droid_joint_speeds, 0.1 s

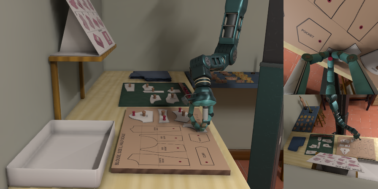R joints -86 13 82 27 -65 136, 67 431 35, 0 0 -100, 58 -82 0, 9, tips 0 -14 151, 10 6 151, -11 7 151. Torso joints 766. Base. Camera -304 1450 455, 52 -81 -27, -84 -54 0

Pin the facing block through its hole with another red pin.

[0.00, 0.00, 0.02, -0.01, -0.02, 0.01, 0.80, 0.000, -0.050, 0.007, 0.053, 0.032, 0.007, -0.049, 0.027, 0.007, 0.000, 0.000, 0.000, 0.00]
